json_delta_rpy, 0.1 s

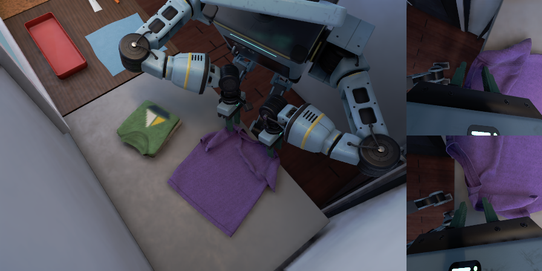R 328 53 811, 19 32 -93, 98 -10 16, 36. L 337 227 810, 11 32 -94, 98 -20 5, 36. Base. Camera 847 218 1827, -37 -21 -90, -54 84 2

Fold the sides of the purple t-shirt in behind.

{"right": {"position": {"x": -1.8, "y": -2.9, "z": 12.9}}, "left": {"position": {"x": -0.3, "y": -0.8, "z": 13.0}, "rotation": {"roll": -1.0, "pitch": 2.5, "yaw": 1.8}}}
